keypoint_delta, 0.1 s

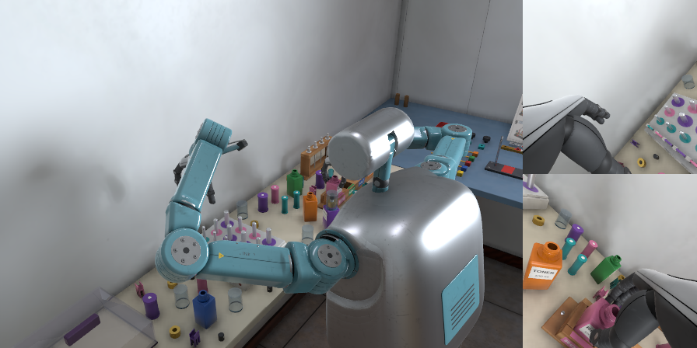R 238 894 1463, 0 100 1, -78 -1 62, 41, tips 16 17 124, 21 72 126, 4 73 125. L -182 659 1046, 0 100 0, 71 0 -71, 96, tips 15 12 123, 21 -106 124, 4 -106 125. Base. Camera 1784, -1 50 86, 100 2 0

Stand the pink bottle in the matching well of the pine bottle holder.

R499484501504500496497500502t500499500i500502500m500502500 L500500500
